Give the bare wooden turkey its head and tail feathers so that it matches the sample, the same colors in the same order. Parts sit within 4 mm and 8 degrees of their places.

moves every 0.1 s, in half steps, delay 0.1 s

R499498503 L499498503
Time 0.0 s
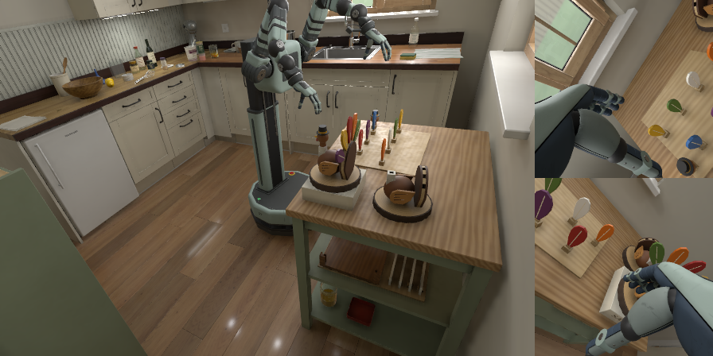C533 R530614548500600499575500434081t513490603i518589604m503590605r489590602e507523615 L608582592500600500426500567081t513510603i518411604m503411605r489410602e566524677

R499494503 L499494503
R499482503e501486497 L499484503e503486497
R499468503e503470497 L499468503e503470497
R499456503e501460497 L499456504e501460497
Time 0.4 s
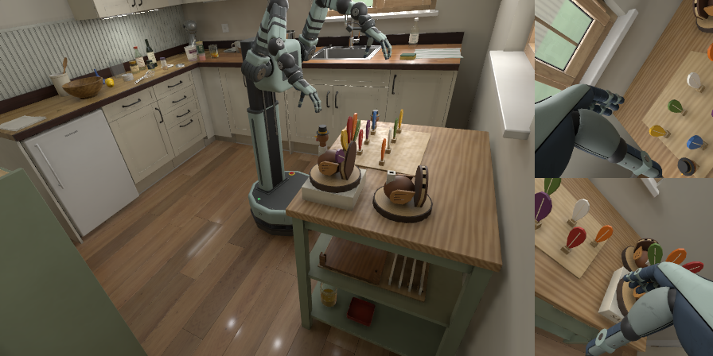C533 R530610548500600499575500434081t513490603i518589604m503590605r489590602e507519615 L608578592500600500426500567081t513510603i518411604m503411605r489410602e566520677

R499448503e499458503 L499448504e499460496
R499450503e501458502 L499450503e499460496
R499456503e502460499 L499456503e501462497
R501460502e501462497 L499460503e503462497
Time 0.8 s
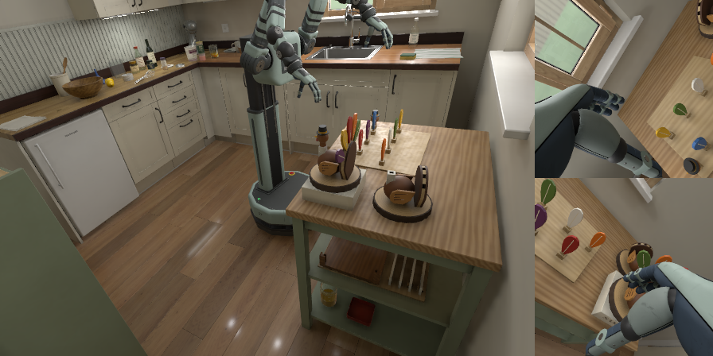C533 R530601548500600499575500433081t513490603i518589604m503590605r489590602e506512616 L608569593500600500426500567081t513510603i518411604m503411605r489410602e565513677

R501460502e503462497 L499460503e503462497
R499458503e503460497 L499458503e501462497
R499458503e501460497 L499458503e501462497
R499460503e503462497 L499460503e503462497
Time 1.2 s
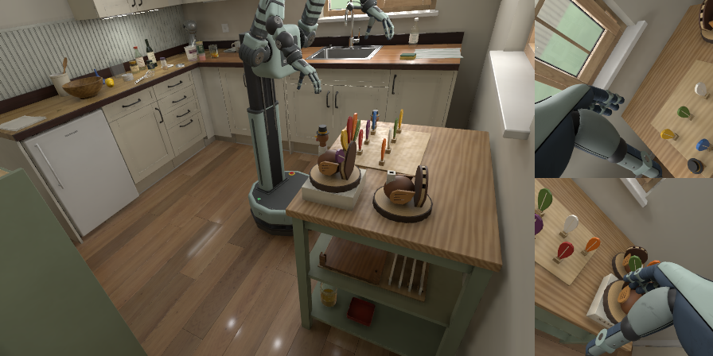C533 R530592548500600499575500433081t513490603i518589604m503590605r489590602e506503616 L608560592500600500426500567081t513510603i518411604m503411605r489410602e566504677

R499466503e506464492 L499466503e505462496
R499478503e507472489 L499480503e505470496
R499492503
hold
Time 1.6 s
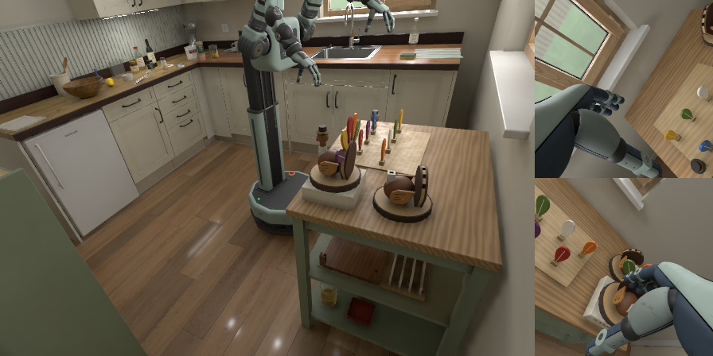C533 R530586548500600499575500434081t513490603i518589604m503590605r489590602e507495615 L608554592500600500426500567081t513510603i518411604m503411605r489410602e566496676

hold
hold
hold
hold
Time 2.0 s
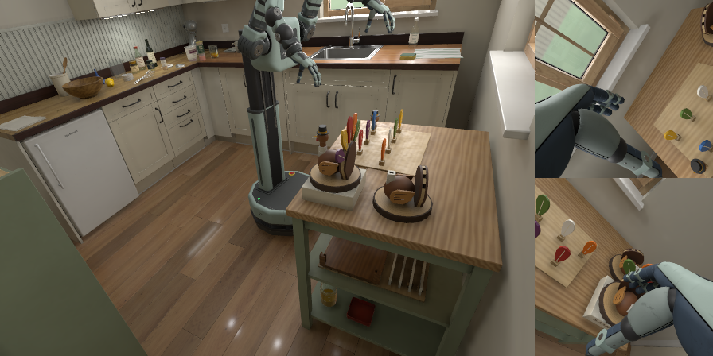C533 R530586548500600499575500434081t513490603i518589604m503590605r489590602e507495615 L608554592500600500426500567081t513510603i518411604m503411605r489410602e566495676

Lr500504501
Li501500500m501500500r500524499
Li502500500r501551481
Lm502500500r502551460
Lr503532456
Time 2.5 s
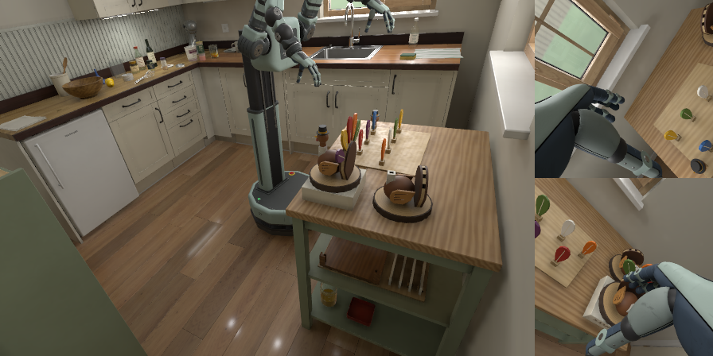C533 R530586548500600499575500434081t513490603i518589604m503590605r489590602e507495615 L608554592500600500426500567081t513510603i519411604m504411605r489435601e566495676

Lr502509470
hold
Lr500500496
L499506504500502500500t500497501i500505501m500503500r500500498
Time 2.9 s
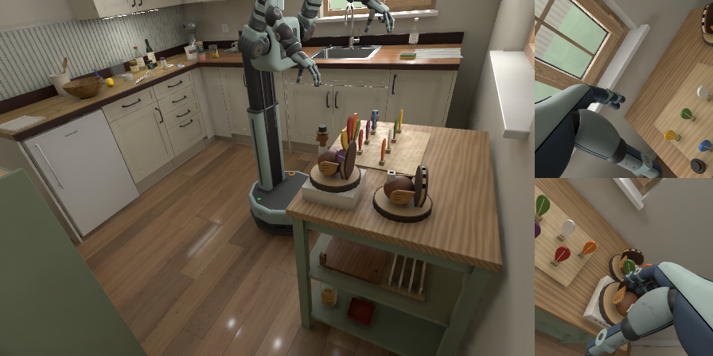C533 R530586548500600499575500434081t513490603i518589604m503590605r489590602e507495615 L608554592500600500426500567081t513511603i520411604m505411605r492467557e566495676

L503524508500510500500t500494501i500509501m500506500
L506548511500520500500t500491501i500511501m500509500
L508570516500528500500t500489501i500505500m500511500
L510582517498532501500t500495500i500504500m500505500
